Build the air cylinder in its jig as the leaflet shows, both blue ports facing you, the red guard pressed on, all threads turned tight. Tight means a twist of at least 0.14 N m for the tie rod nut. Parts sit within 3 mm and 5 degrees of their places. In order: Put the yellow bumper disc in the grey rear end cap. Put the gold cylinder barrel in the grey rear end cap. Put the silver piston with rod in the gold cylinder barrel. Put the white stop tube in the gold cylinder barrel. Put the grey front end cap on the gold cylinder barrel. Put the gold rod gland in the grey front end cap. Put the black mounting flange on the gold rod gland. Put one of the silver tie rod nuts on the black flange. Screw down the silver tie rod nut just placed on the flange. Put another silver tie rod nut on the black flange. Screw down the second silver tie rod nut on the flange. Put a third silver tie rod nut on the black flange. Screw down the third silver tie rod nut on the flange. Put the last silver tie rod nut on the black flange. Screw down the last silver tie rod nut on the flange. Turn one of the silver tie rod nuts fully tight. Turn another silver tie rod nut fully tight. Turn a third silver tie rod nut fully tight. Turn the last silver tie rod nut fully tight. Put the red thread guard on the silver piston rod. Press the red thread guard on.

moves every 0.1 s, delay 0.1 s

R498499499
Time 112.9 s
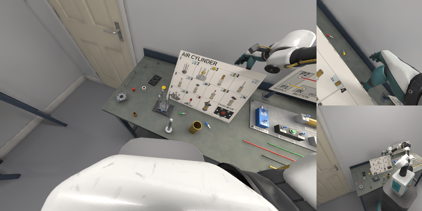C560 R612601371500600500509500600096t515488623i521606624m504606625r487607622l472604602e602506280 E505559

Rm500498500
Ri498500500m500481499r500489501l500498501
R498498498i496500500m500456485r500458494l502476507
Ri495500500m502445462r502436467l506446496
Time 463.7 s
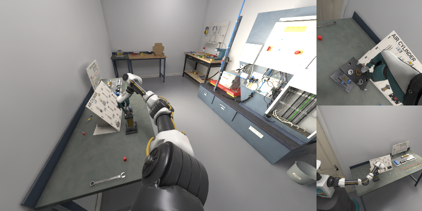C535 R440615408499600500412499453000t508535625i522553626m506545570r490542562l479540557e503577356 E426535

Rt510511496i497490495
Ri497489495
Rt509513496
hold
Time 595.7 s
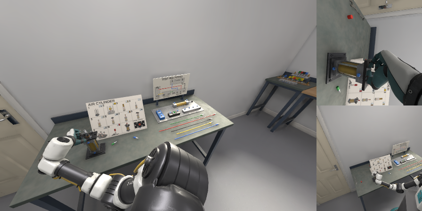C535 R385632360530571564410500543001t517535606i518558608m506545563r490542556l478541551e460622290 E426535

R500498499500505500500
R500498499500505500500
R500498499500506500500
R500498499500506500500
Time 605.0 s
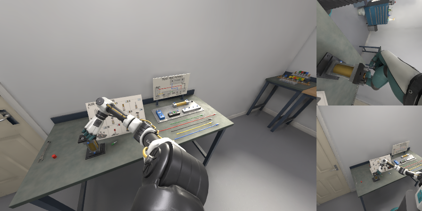C535 R392630361430571492512500401008t518530606i518563608m506543574r490540566l478539559e483601342 E426535

R501501499
hold
hold
Rt500505500i501494499
hold
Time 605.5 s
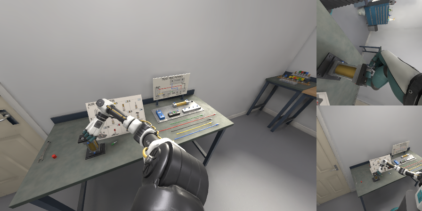C535 R392632361430571492512500401006t518531606i518562608m506543574r490540566l478539559e483601341 E426535

hold
Rt500498500i500498500
Rt501509495i502490495m500500499r500500499l501500499
Rt503520487i504481486m500500497r500500497l501500497
Rt504528481i506475479
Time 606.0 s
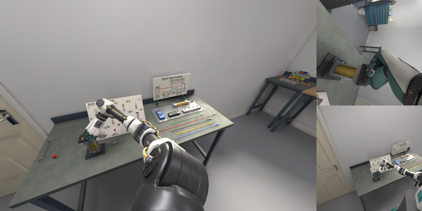C535 R392632361430571492512500401002t518534606i519558608m506543573r490540565l479539559e483601341 E426535

Rt503526481m500500497r500500497
R501498498500504500500t503527480i506473477m500500497r500500497l500500498
R500498498500510500500t503526482i506474479m500500497l501500498
R500498498500514501500t503522485i505476482m500500497r500500497l501501498
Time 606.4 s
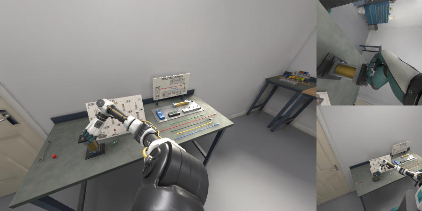C535 R392632361430571494508500400001t518535606i519559608m506543569r490540561l479539556e484601341 E426535

R500498497501515501500t502518489i504479486m500500497r500500497l500501498
R500499498501516500500t502515491i504482488m500500497l500500498
R500499498500516500500m500500497r500501497l500500498
R499499498500516500500t502518488i504480485m500500497l500501498
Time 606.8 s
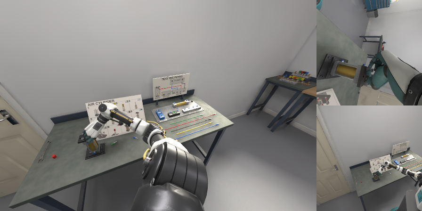C535 R392632361430571511484501401001t518535606i518559609m506543565r491540558l479540553e496604342 E426535

R499498498500515500500t503521486i505478483m500501498
R499498498500515500500t504524483i506476480r499501499
R499498498500516500500t504526481i506474478m500501499l500501499
R500498498500514501500t504527479i506473476r499502499
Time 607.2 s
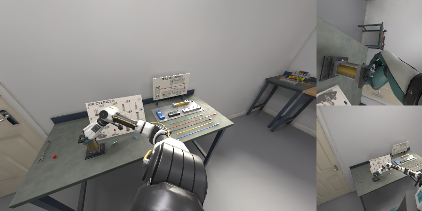C535 R392632361435571526464501407001t518535606i519558608m506544563r490542556l478541551e502605342 E426535

R500498498500510501500
R499498498500507500500
R499498498500506500500
R500498498500506500500
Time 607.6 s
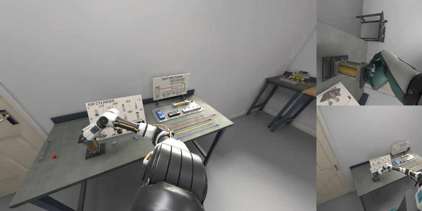C535 R392632362437571533454501411001t518535606i519559609m506545563r490543556l478542551e505607340 E426535

R500498498500506500500
R499498498500506500500
R499498498500505500500
R499498499500505500500
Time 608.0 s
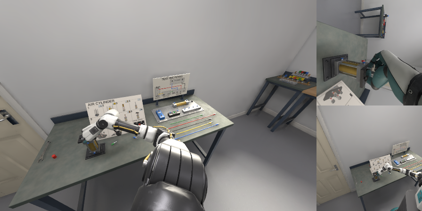C535 R392632362440571537448501414001t518535607i519559609m506545563r490543556l478542551e506608339 E426535

R500498499500506500500
R499498499500506500500
R499498499500506500500
R499498499500506500500
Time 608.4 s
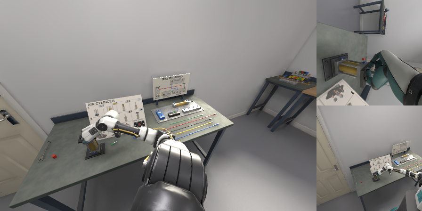C535 R392632362443571542442501419002t517535607i519559608m506545563r490543556l478542551e506610338 E426535

R499498499500506500500
R499498499500506500500
R499498499500506500500
R499498499499506500500
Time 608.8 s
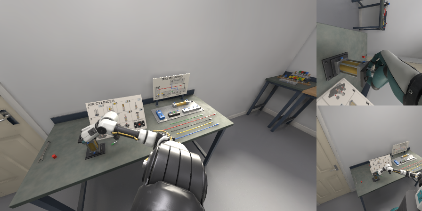C535 R392632362446571545437501423002t517535607i519559608m506545563r490543556l478542551e506612336 E426535

R500498498499506500500
R500498498500508500500
R499498498500512500500
R499498498500511501500
